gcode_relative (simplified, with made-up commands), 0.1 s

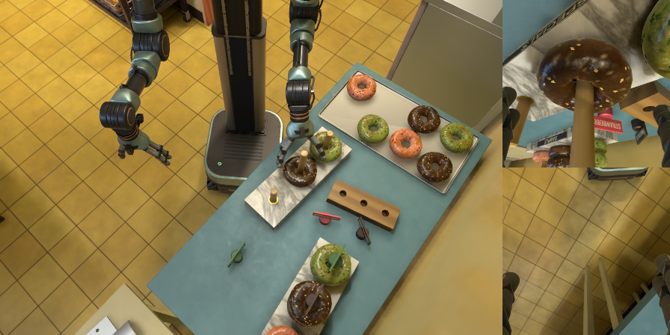R 499 -229 184, 0 0 -100, 0 100 0, 126, tips 0 -75 146, 12 74 147, -12 74 147. L 424 270 108, 53 14 -84, -24 97 1, 126, tips 0 75 146, 12 -75 147, -12 -74 147. Base. Camera 988 191 1190, -43 -7 -90, -10 99 -3

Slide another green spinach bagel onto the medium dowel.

T2 G91 G1 X-6.9 Y6.2 Z20.9 A0.0 B0.0 C2.0 S126.1
